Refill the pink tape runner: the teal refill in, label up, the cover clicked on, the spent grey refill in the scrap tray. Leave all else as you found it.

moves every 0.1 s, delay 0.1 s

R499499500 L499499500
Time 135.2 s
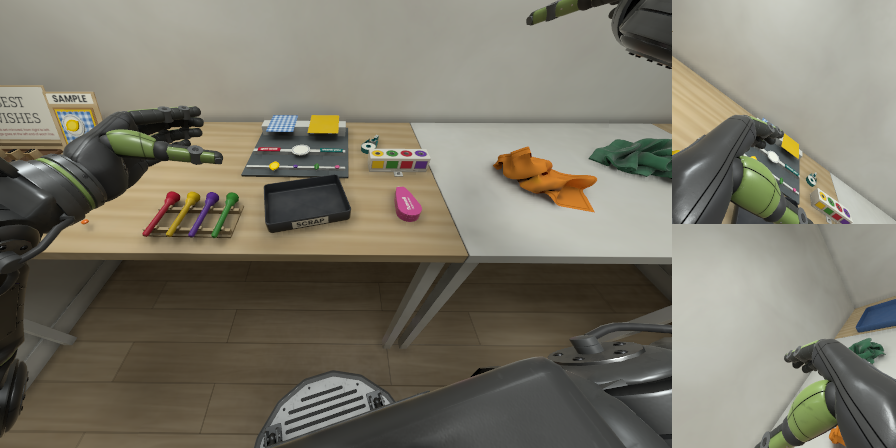C548 R583510363486529595595476521096t515488623i521606624m504606625r487607622l472604602e625524271 L455540330581522554553509416096t515512623i521394624m504394625r487393622l472396602e387592258

R499498500 L499498500
R499494500e500495500 L499494500e500495500
R499488499e500489500 L500489500e500489499
R499482499e500483500 L500483499e500483499
R499478500e500480500 L499479499e500480500
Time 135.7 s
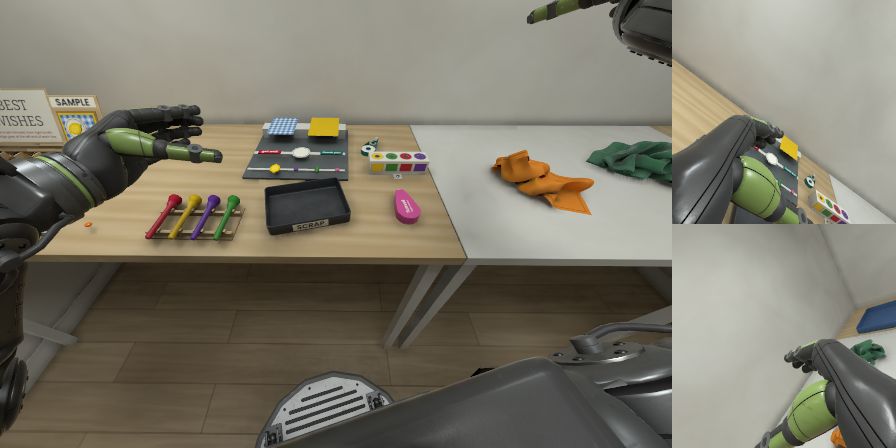C548 R583510363486529595595476521096t515488623i521606624m504606625r487607622l472604602e625525271 L455539330581522554553509416096t515512623i521394624m504394625r487393622l472396602e387592258

R499474500e499476499 L499474500e500476503
R499473500e499475499 L499473500e500475503
R499474499e499476499 L499475500e500476502
R499479499e500480500 L499479500e500480499
R500480500e501481500 L499480500e500480499
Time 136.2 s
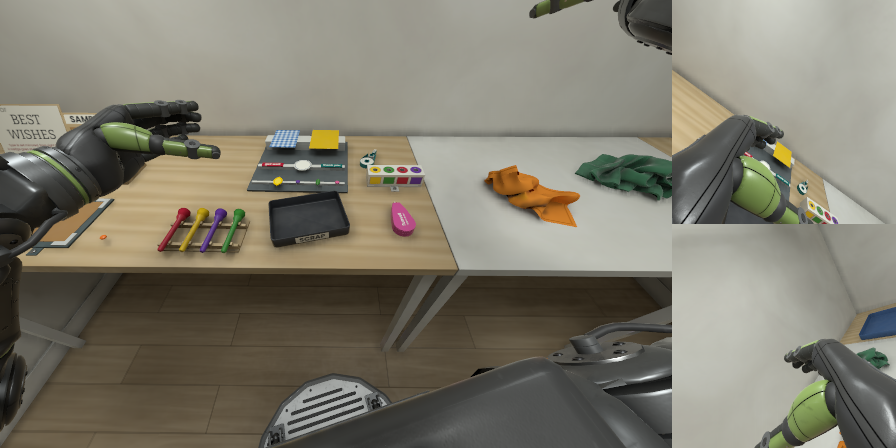C548 R583508363486529595595476521096t515488623i521606624m504606625r487607622l472604602e624524270 L455538330581522554553509416096t515512623i521394624m504394625r487393622l472396602e386591260

R500479500e500480500 L500479499e500480499
R499477499e500478500 L499478499e500479500
R499477499e500478500 L499478499e500479500
R499477499e500478500 L499478500e500478500
R499477500e500478500 L500478500e500478500
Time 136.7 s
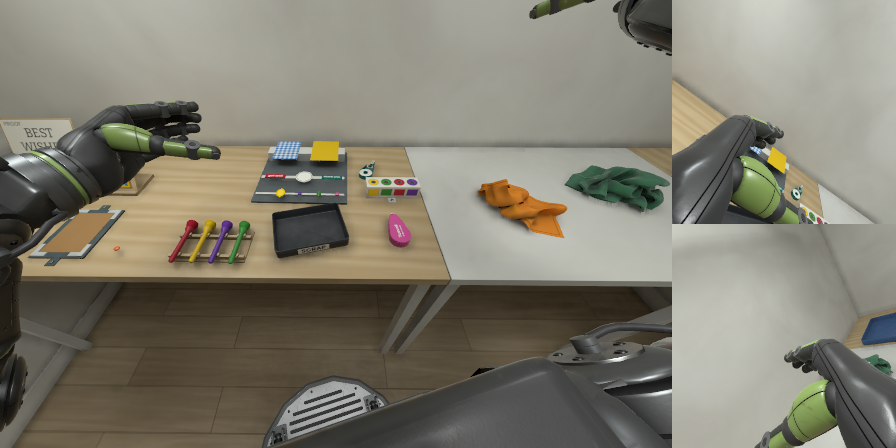C548 R583509363486529595595477521096t515488623i521606624m504606625r487607622l472604602e624524270 L455538330581522554553509416096t515512623i521394624m504394625r487393622l472396602e386592259

R499477500e500479500 L499478499e500479500
R499478499e500480500 L499478499e500480500
R499479499e500480500 L499479499e500480499
R499479499e500480500 L500479499e500479499
R499479499e500479500 L499479499e500479499
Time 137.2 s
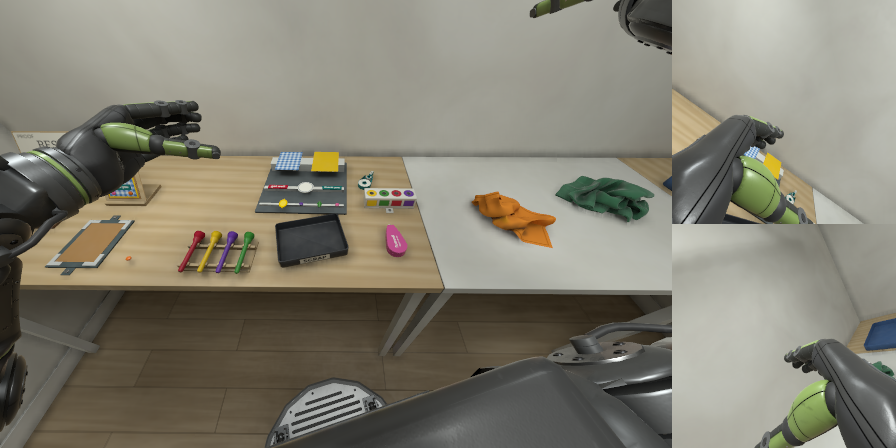C548 R583508363486529595595476521096t515488623i521606624m504606625r487607622l472604602e624524270 L455538330581522554553509416096t515512623i521394624m504394625r487393622l472396602e386591259

R499478499e500479500 L499478499e500479500
R500478499e500480500 L499479499e500480500
R500482499e501482501 L500482499e500482498
R499487499e502486501 L500487499e501487495
R499492498 L499493499e500493496
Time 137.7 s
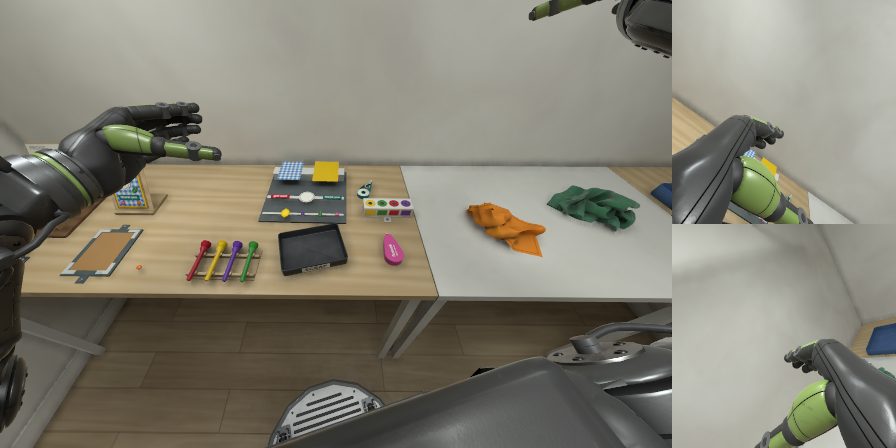C548 R583510363486529595595477521096t515488623i521606624m504606625r487607622l472604602e625524270 L455539330581522554553509416096t515512623i521394624m504394625r487393622l472396602e387592259

hold
hold
hold
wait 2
B499498502
B498492507
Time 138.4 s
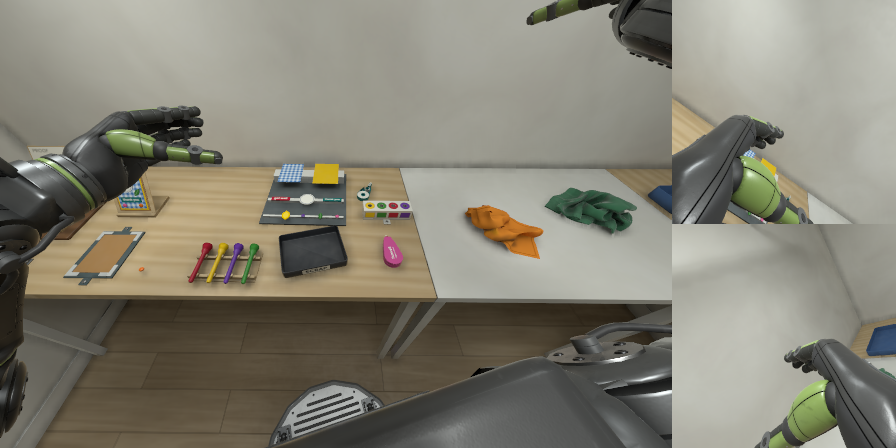C548 R583510363486529595595477521096t515488623i521606624m504606625r487607622l472604602e625524270 L455540330581522554553509416096t515512623i521394624m504394625r487393622l472396602e387592258

B495483515
R503500499 B493474522
B490466529
B489459535
B487453541
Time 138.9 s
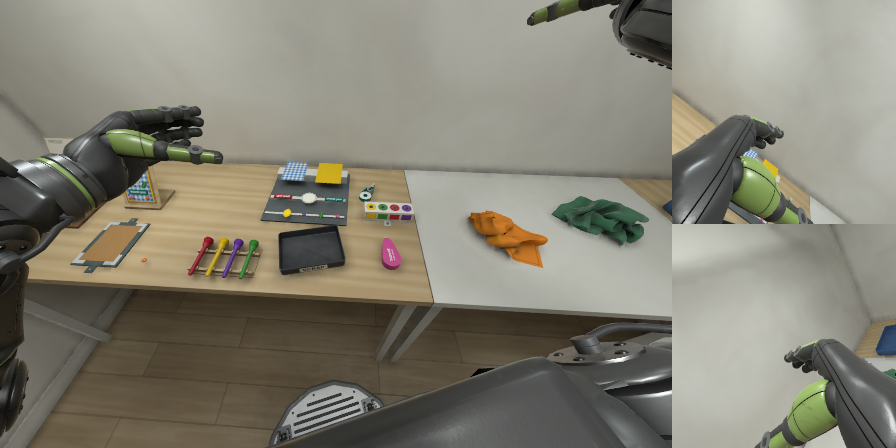C548 R583510363486529595595476521096t515488623i521606624m504606625r487607622l472604602e626524270 L455540330581522554553509416096t515512623i521394624m504394625r487393622l472396602e388592258

B486447546
B485443550
B485440552
B485438554
B484437555
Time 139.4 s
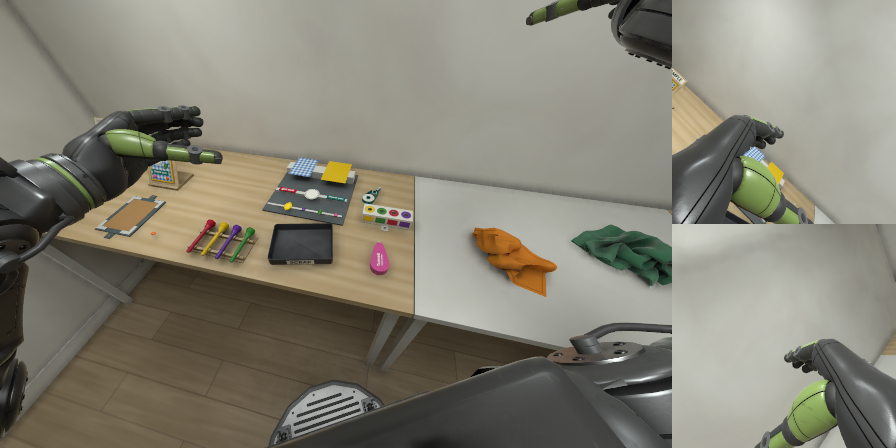C548 R583510363486529595595476521096t515488623i521606624m504606625r487607622l472604602e625524271 L455540330581522554553509416096t515512623i521394624m504394625r487393622l472396602e387592258

B484437554
B484439553
B485442551
B486446547
B487450542
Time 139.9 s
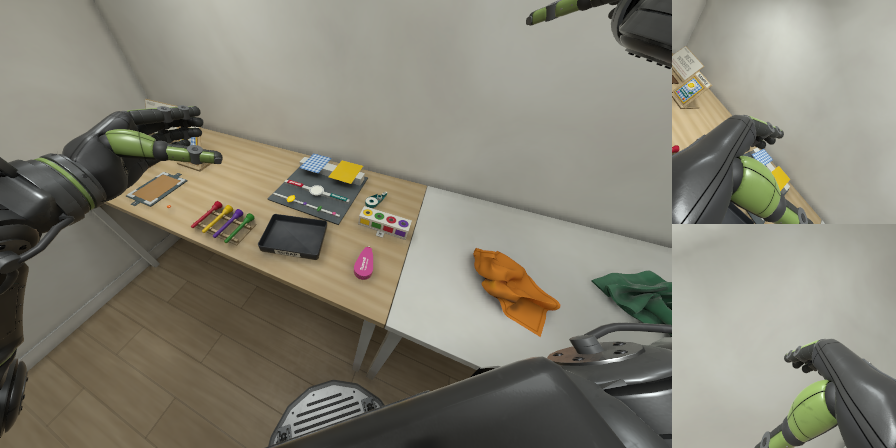C548 R583510363486529595595477521096t515488623i521606624m504606625r487607622l472604602e624524271 L455540330581522554553509416096t515512623i521394624m504394625r487393622l472396602e386592258

B489456538
L498500500 B490464532
B492472525
B494480518
B496488511
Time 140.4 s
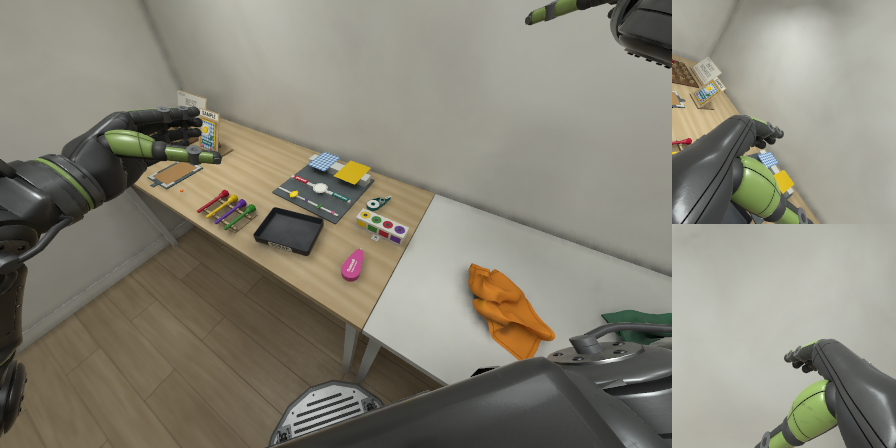C548 R582511363486529595595477521096t515488623i521606624m504606625r487607622l472604602e623523270 L454540330581522554553509416096t515512623i521394624m504394625r487393622l472396602e385592257

B498495504
hold
hold
hold
hold
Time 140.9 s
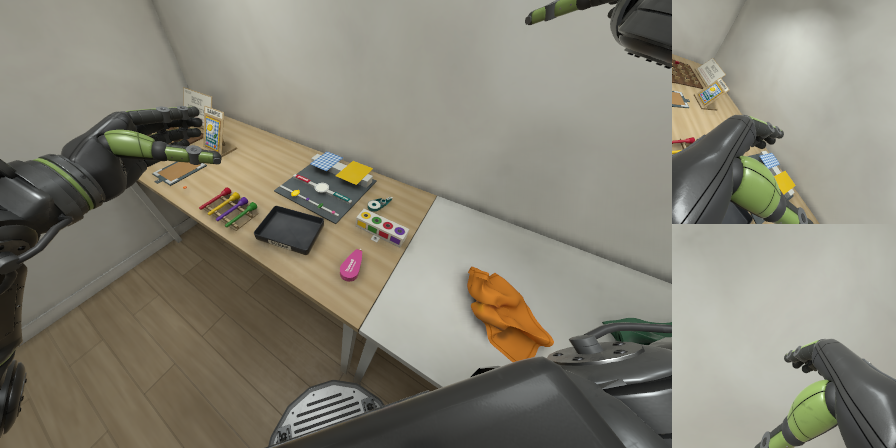C548 R583510363486529595595476521096t515488623i521606624m504606625r487607622l472604602e625523270 L454540330581522554553509416096t515512623i521394624m504394625r487393622l472396602e387592258

hold
hold
hold
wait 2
Li499500500m500510500r500504501
Li497500500m500534493r500524499l501512505
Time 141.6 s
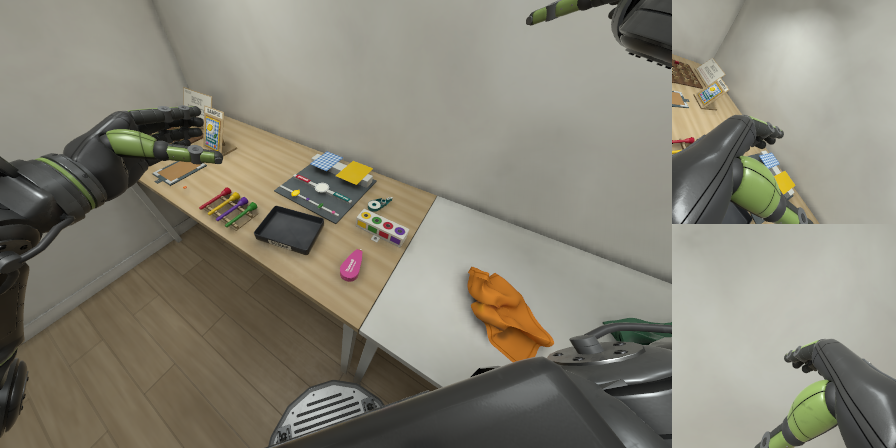C548 R583510363486529595595477521096t515488623i521606624m504606625r487607622l472604602e625524270 L455540330581522554553509416096t515512623i521394624m504394625r487393622l472396602e387592258

Li495500500m501555471r501558481l505543504
Li495500500m502550457r502561455l507563481
Lm502529460r503540449l506551455
Lm501509478l502524457
Lm501502492r501501487
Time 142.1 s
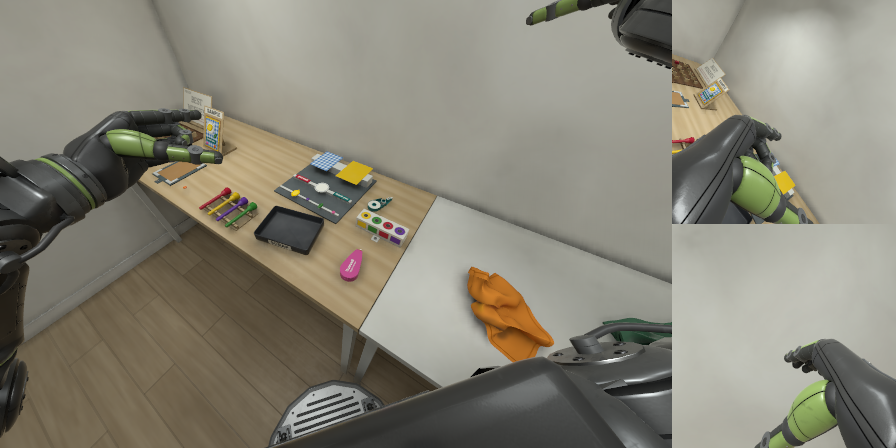C548 R583510363486529595595477521096t515488623i521606624m504606625r487607622l472604602e625524270 L455540330581522554553509416072t515512623i516395624m506454586r489459583l478459587e387592258

Lm500500495l501500494
Lm500500496r500500496l501500496
hold
Ri501500500r500489501l500498501 Lr500500498l500500498
Ri502500500m501500500r500458494l502476507 Lr500500499l500500499
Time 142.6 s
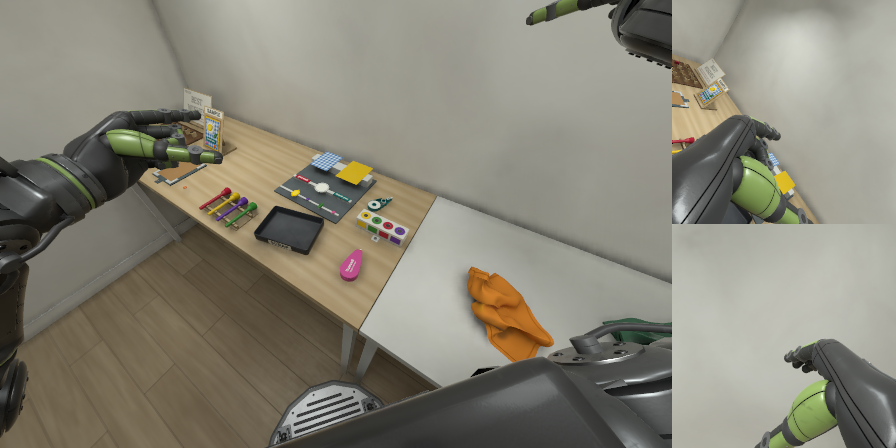C548 R583510363486529595595476521096t515488623i521606624m504606625r487607622l472604602e625524270 L455540330581522554553509416072t515512623i515395624m506456575r490460567l479461561e387592258

Rm502500500r502436467l506446496
Ri502500500m502500500r503447447l507438468
Rr502475452l504460454
Rl502486464
Rr500500493
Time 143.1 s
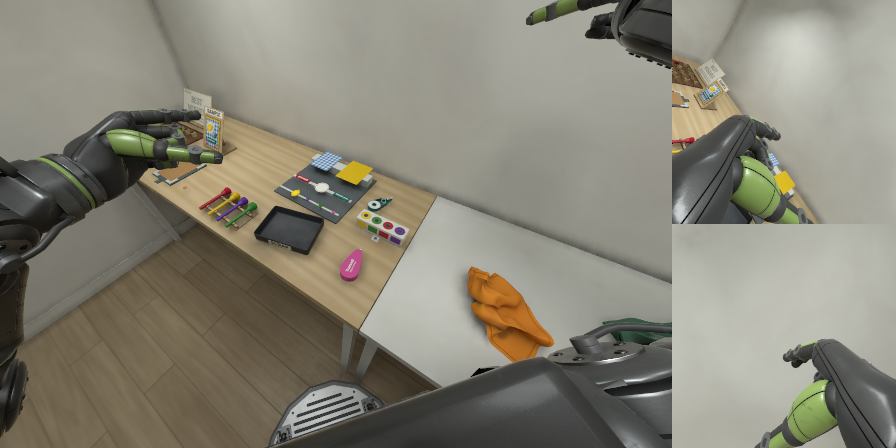C548 R583510363486529595595477521096t515488623i524605624m506606625r490540574l478539578e625524270 L455540330581522554553509416072t515512623i515395624m506456574r490460566l479461560e387592258

Rr500500498l501500497
Rl501500498
Rr500500499l501500498
hold
Rl500500498
hold
hold
Rl500501499
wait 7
Le490489494
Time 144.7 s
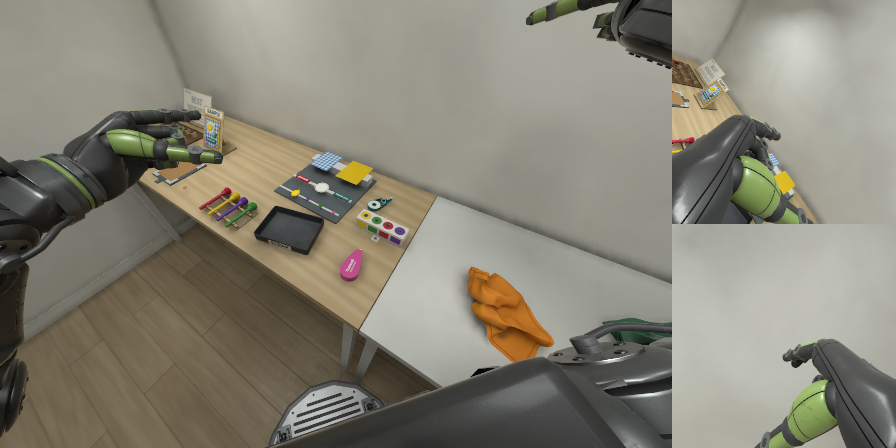C548 R583510363486529595595477521096t515488623i524605624m506606625r490540566l478539560e625524270 L455540330581522554553509416072t515512623i515395624m506456574r490460566l479461560e387592258

L500498499e478476486
Le476469483
Le479469483
Le482469484
Le484469485
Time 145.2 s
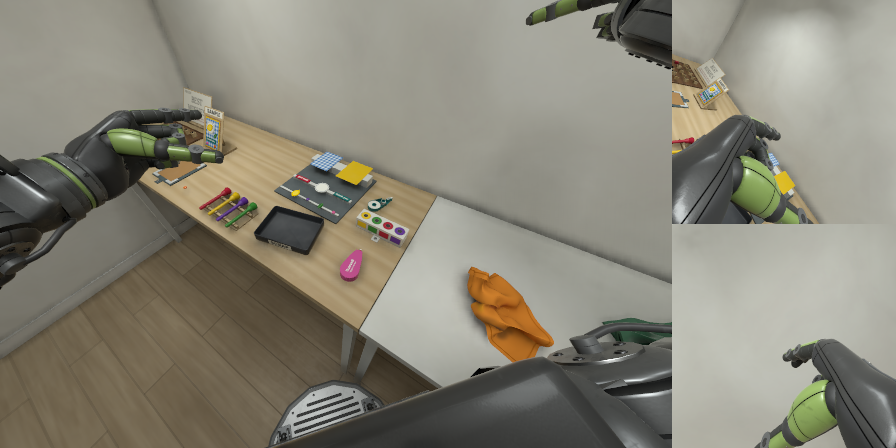C548 R583510363486529595595476521096t515488623i524605624m506606625r490540566l478539560e625524270 L455540330581522554553509416072t515512623i515395624m506456574r490460566l479461560e378580252

L500499498e487471487
Le490472488
L500498499e491474489
Le493474490
Le495478492
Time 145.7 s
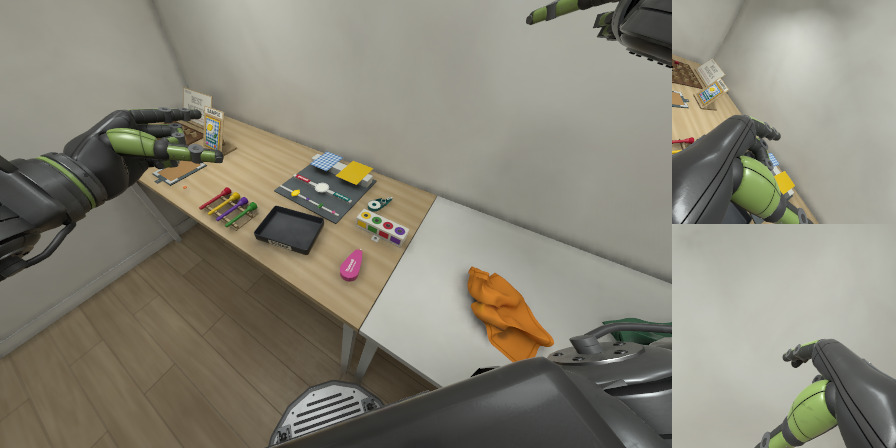C548 R583510363486529595595476521096t515488623i524605624m506606625r490540566l478539560e625524270 L455540330581522554554509416072t515512623i515395624m506456574r490460566l479461560e372565245

Le496479492
Le497477492
Le497479493
R500500499t500503501i500496501m500496500 Lt500497501i500506501e499482493
R501505501498499499500t500512501i500485501m500488500 L502500498499502497500t500488502i500517502
